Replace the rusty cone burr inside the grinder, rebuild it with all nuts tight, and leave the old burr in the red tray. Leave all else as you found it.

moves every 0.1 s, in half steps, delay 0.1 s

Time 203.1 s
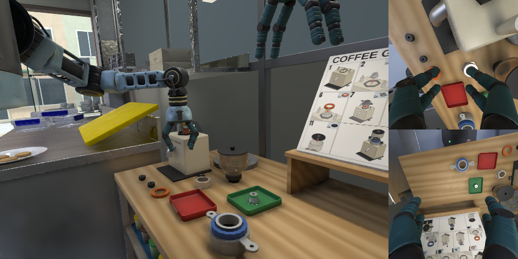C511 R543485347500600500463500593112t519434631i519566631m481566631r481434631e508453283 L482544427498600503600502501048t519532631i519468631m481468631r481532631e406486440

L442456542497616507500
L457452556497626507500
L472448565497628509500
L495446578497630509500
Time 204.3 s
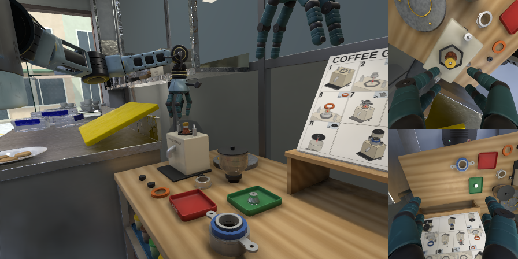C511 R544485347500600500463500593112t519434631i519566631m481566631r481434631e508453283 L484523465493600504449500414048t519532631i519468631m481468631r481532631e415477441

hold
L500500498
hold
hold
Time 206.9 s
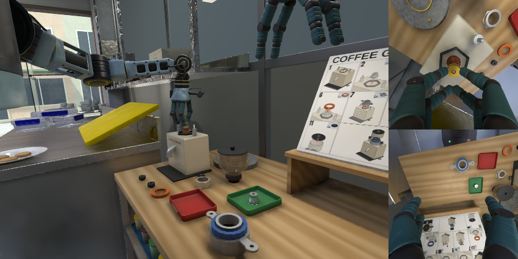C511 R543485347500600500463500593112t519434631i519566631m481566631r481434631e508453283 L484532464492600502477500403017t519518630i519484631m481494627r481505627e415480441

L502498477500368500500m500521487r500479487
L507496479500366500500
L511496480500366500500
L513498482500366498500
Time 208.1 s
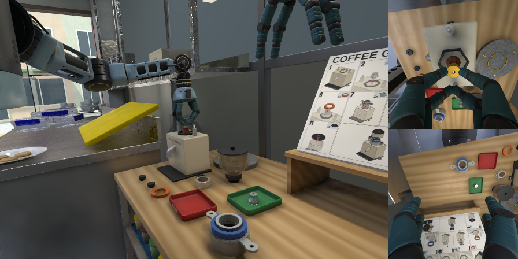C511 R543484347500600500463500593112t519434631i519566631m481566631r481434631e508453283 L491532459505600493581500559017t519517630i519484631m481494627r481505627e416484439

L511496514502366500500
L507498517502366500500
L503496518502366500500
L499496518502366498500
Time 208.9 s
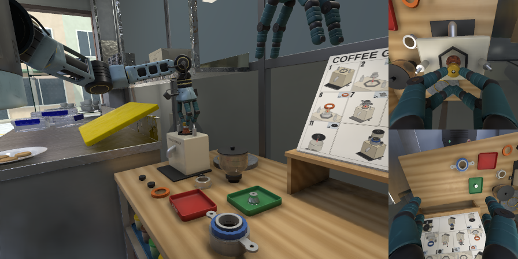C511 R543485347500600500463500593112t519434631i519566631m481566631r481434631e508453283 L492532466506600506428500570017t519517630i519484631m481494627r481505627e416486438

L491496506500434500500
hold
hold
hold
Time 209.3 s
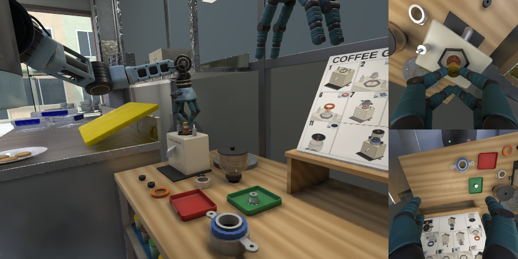C511 R543485347500600500463500593112t519434631i519566631m481566631r481434631e508453283 L491532467504600507411500546017t519517630i519484631m481494627r481505627e416487438

hold
L501498496502524500500t500490496i500518492m500511494r500489494
L505498493502550500500t500501500i500501500m500501500r500501500
L509498490500588500500t500502500i500498500m500498500r500502500
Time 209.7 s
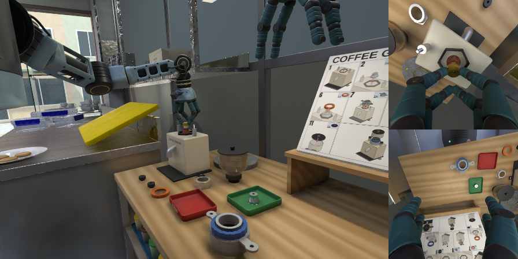C511 R543485347500600500463500593112t519434631i519566631m481566631r481434631e508453283 L491532466505600507417500556018t519518630i519484631m481494628r481505627e416487438

L510498486500616500500t500504500i500496500m500496500r500504500
L509498480500634500500t500504500i500495500m500495500r500504500
L504498477502638500500r500503500
L500496476502640500500t500499500m500498500
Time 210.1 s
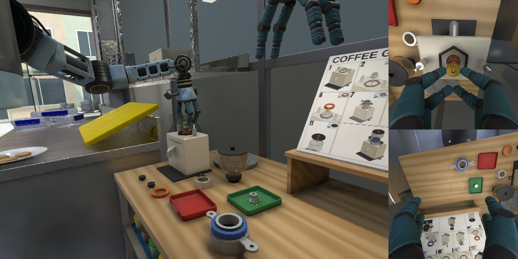C511 R544485347500600500463500593112t519434631i519566631m481566631r481434631e508453283 L493532464508600503467500594026t519522630i519479631m481490628r481509628e416485439

L496496476502640500500t500499501m500492502r500509502
L492498477500640500500t500500501i500499500m500491503r500510503
L489498480500640502500m500491503r500510503
L485498482500640502500m500493502r500507502
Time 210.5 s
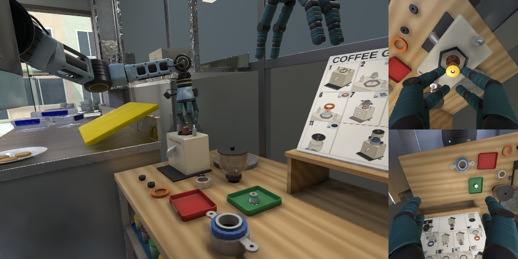C511 R543485347500600500463500593112t519434631i519566631m481566631r481434631e508453283 L493532461508600496549500587028t519522631i519478631m481483630r481517630e415484439

L483498485500640500500
L480498489500638500500r500503500
L479498493500638500500r500502500
L477498498500640500500m500499500
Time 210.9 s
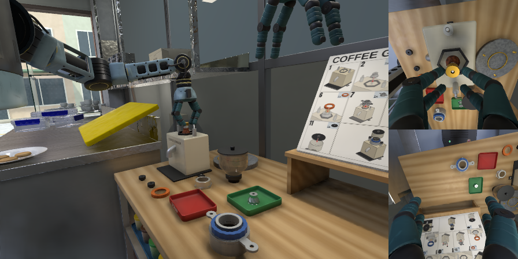C511 R543485347500600500463500593112t519434631i519566631m481566631r481434631e508453283 L490532458502600492598500521029t519522631i519477631m481478631r481522631e415483440

L478498502500640500500
L479498506500640500500
L481498509500640500500
L486498512500640500500
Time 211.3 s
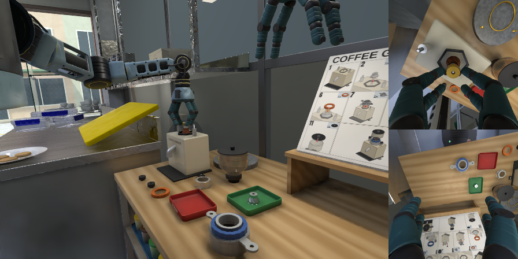C511 R543485347500600500463500593112t519434631i519566631m481566631r481434631e508453283 L486532460495600494574500432029t519522631i519477631m481477631r481523631e415481440

L488498514500640500500
L492498515500638500500
L497496517502638500500
L501498518502640500500
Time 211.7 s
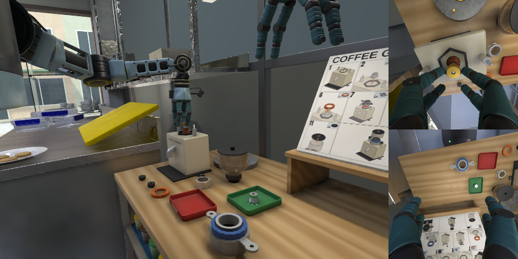C511 R543485347500600500463500593112t519434631i519566631m481566631r481434631e508453283 L484532462492600499509500400029t519522631i519477631m481477631r481523631e415480441

L503498518502632500500
L504498512500592500500
L501498504500548500500
L500498498
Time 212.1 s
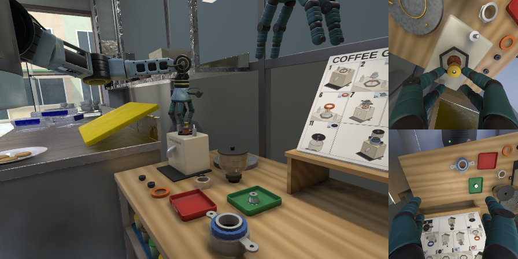C511 R543485347500600500463500593112t519434631i519566631m481566631r481434631e508453283 L485532466494600505441500419029t519522631i519477631m481477631r481523631e415479441

hold
hold
L497498496500496500500t499495500i500505500m500505500r500495500
L497498496500494500500
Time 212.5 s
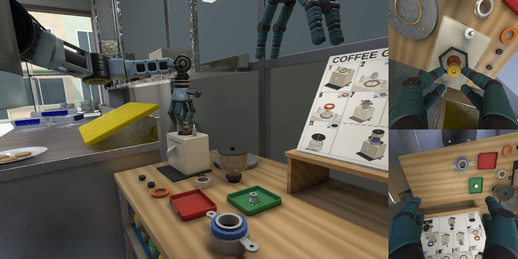C511 R543485347500600500463500593112t519434631i519566631m481566631r481434631e508453283 L485532466494600505440500420029t519522631i519477631m481477631r481523631e415479441

L497498496500490500500t500495500i500505500m500505500
L497498494500484500500t500500499i500504500m500505500r500495500
L497498492500466500500t500495498i500506498m500506498r500494498
L496498490500446500500t500489496i500515494m500514494r500486494
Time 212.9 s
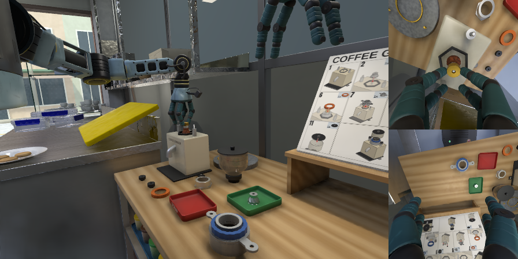C511 R543485347500600500463500593112t519434631i519566631m481566631r481434631e508453283 L485532465493600504446500416021t519519631i519482631m481483631r481517631e415479441

L495498485500414500500t500483494i500523489m500521490r500480490
L495498481500388500500
L498496478500370500500t500483494i500523490r500488495
L502496477500364500500
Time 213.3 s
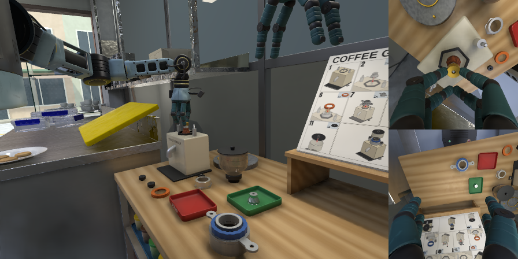C511 R543485347500600500463500593112t519434631i519566631m481566631r481434631e508453283 L484532463492600499506500400017t518517631i519483630m481495626r481506626e415480441

L507496479500362500500m500510495
L509498480500362500500
L514498484500362500500
L516498487500362500500
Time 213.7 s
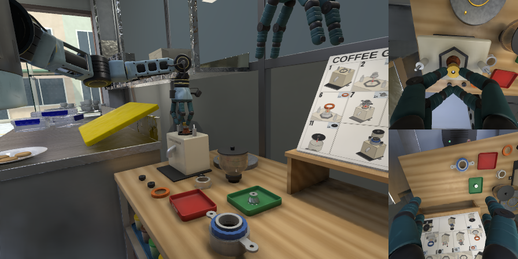C511 R543485347500600500463500593112t519434631i519566631m481566631r481434631e508453283 L486532459495600494578500438017t518516631i519483631m481494627r481506627e415481440

L519498491500362500500
L519498495500362500500t501486494i500522490m500509495r500492495
L520498499500362500500t501486495m500508496r500492496
L519498503500362500500t500487495i500521491r500493496
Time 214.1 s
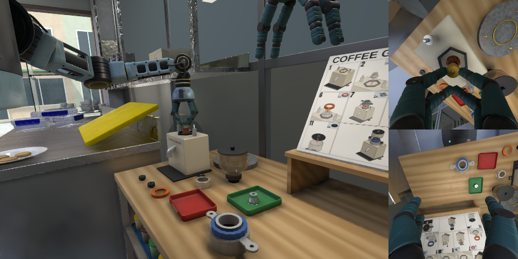C511 R543485347500600500463500593112t519434631i519566631m481566631r481434631e508453283 L489532458500600491600500506017t518516630i519483631m481494627r481506627e416483440

L517498507502362500500r500492496e503514493
L514498510502362500500
L512496512502362498500
L509496515500362498500i500523490
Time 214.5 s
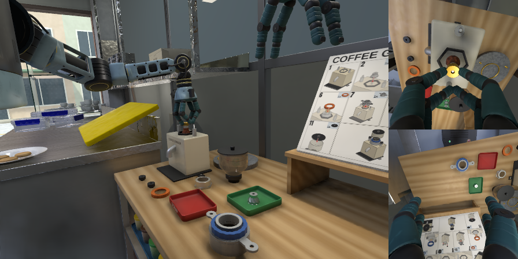C511 R543485347500600500463500593112t519434631i519566631m481566631r481434631e508453283 L492532460506600495562500578017t518516631i519482631m481494627r481506627e416484439

L505498517500362498500
L501498518500364500500
L497498517500364500500
L492498515500362500500
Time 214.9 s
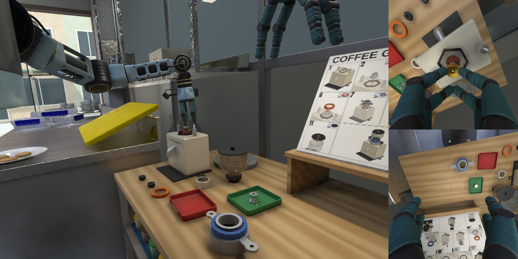C511 R543484347500600500463500593112t519434631i519566631m481566631r481434631e508453283 L493531464508600501484500599017t518516631i519483631m481494627r481506627e416485439

L488498514500362500500
L486498512500370500500
L489498506500408500500
hold
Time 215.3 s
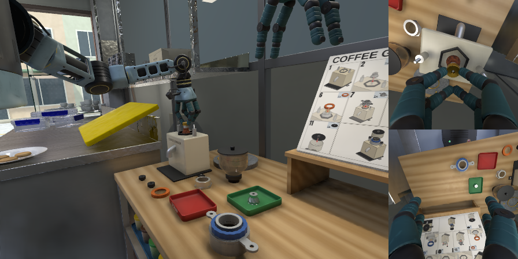C511 R543485347500600500463500593112t519434631i519566631m481566631r481434631e508453283 L491531467505600507414500551017t518516631i519483631m481494627r481506627e416486438

hold
L500498498
hold
L500498498502504500500t500489496i499517493m500507497r500494497
L503498495502524500500t500496499i500506498m500502499r500498499
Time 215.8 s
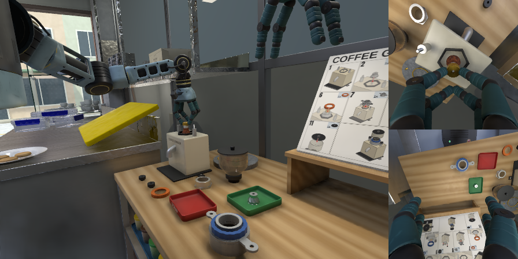C511 R543485347500600500463500593112t519434631i519566631m481566631r481434631e508453283 L491531467504600507411500546017t518517631i519483631m481494627r481506627e416487438

L507498493500550500500t500501500i500499500m500499500r500501500
L510498488500586500500t500503500i500497500m500497500r500503500
L510498484500616500500t500505500i500495500m500495500r500505500
L507498481500632500500t500505500i500494500m500490502r500511502
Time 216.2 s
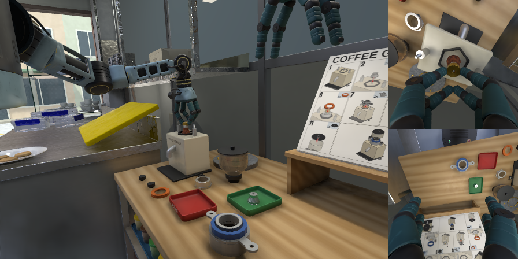C511 R543485347500600500463500593112t519434631i519566631m481566631r481434631e508453283 L492531466506600506432500573022t518520631i519481631m481492627r481508627e416486439

L505498479500638500500t500505500i500497500m500488503r500512503
L500496478502640500500t500501500m500489503r500511503
L496496476502640500500
L492498477500640500500r500504502
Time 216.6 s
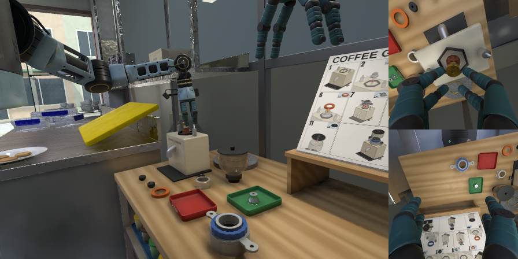C511 R543485347500600500463500593112t519434631i519566631m481566631r481434631e508453283 L493531462508600499519500598030t518524631i519477631m481480630r481520630e415484439

L488498478500640500500m500497501
L485498482500640500500r500502501
L483498485500640500500
L480498489500640500500
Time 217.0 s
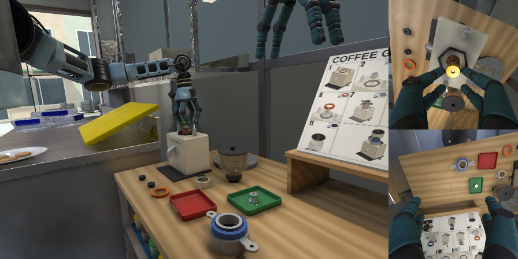C511 R543485347500600500463500593112t519434631i519566631m481566631r481434631e508453283 L491531459504600493586500550030t518523631i519477631m481477631r481523631e415483440

L478498491500638500500
L477498498502638500500
L478498502502640500500
L479498506500640500500
